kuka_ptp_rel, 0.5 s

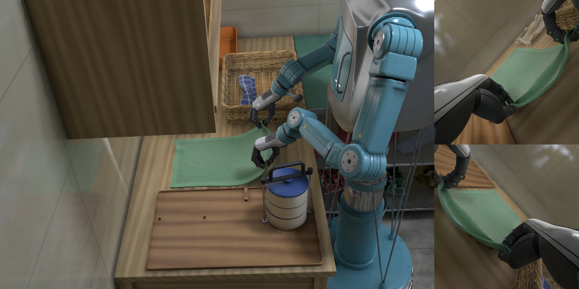R joints 0 21 -41 111 -11 -63 41, 356 -113 68, 4 0 -100, 99 14 4, 2, tips 17 41 122, 22 59 124, 4 58 124. L joints 19 32 -67 110 -8 -68 66, 354 99 67, 4 -1 -100, -99 14 -4, 1, tips 17 -42 122, 22 -58 124, 4 -57 124. Torso joints 454. Base. Camera 405 1413 1221, 6 -78 -63, -100 -2 -7

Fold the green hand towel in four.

R: PTP_REL {A1 -6.72, A2 1.54, A3 -0.88, A4 2.25, A5 -5.15, A6 3.24, A7 2.44}
R: GRIP(0.0)
L: PTP_REL {A1 -5.48, A2 1.09, A3 -1.66, A4 2.10, A5 -6.23, A6 0.48, A7 2.54}
L: GRIP(0.0)
